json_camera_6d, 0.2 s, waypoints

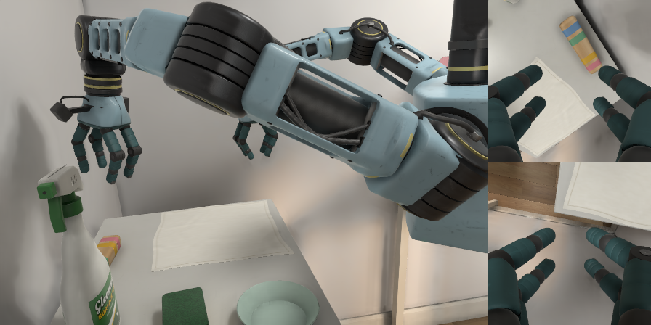R 34 -31 969, 8 95 30, -94 17 -30, 29, tips 19 -21 131, 19 24 132, -19 24 132, -19 -24 132. L -246 10 655, -9 94 33, -85 -25 47, 53, tips 19 35 131, 19 -34 131, -19 -34 131, -19 34 131. Base. Camera 399, -7 -95 -29
{"right": {"position": [0.034, -0.031, 0.969], "rotation": [0.335, 0.257, -0.906, -0.939, 0.170, -0.299], "gripper": 0.029, "thumb": [0.019, -0.021, 0.131], "index": [0.019, 0.024, 0.132], "middle": [-0.019, 0.024, 0.132], "ring": [-0.019, -0.024, 0.132]}, "left": {"position": [-0.246, 0.010, 0.655], "rotation": [-0.519, 0.241, -0.820, -0.850, -0.245, 0.466], "gripper": 0.053, "thumb": [0.019, 0.035, 0.131], "index": [0.019, -0.034, 0.131], "middle": [-0.019, -0.034, 0.131], "ring": [-0.019, 0.034, 0.131]}, "base": [0.000, 0.000, 0.000]}

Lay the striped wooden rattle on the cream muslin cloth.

{"right": {"position": [0.035, 0.011, 0.977], "rotation": [0.192, 0.278, -0.941, -0.979, 0.127, -0.162], "gripper": 0.017, "thumb": [0.019, -0.015, 0.129], "index": [0.019, 0.015, 0.129], "middle": [-0.019, 0.015, 0.129], "ring": [-0.019, -0.015, 0.129]}, "left": {"position": [-0.262, 0.066, 0.693], "rotation": [-0.180, 0.282, -0.942, -0.976, -0.167, 0.137], "gripper": 0.058, "thumb": [0.019, 0.037, 0.131], "index": [0.019, -0.037, 0.131], "middle": [-0.019, -0.037, 0.131], "ring": [-0.019, 0.037, 0.131]}, "base": [0.000, 0.000, 0.000]}
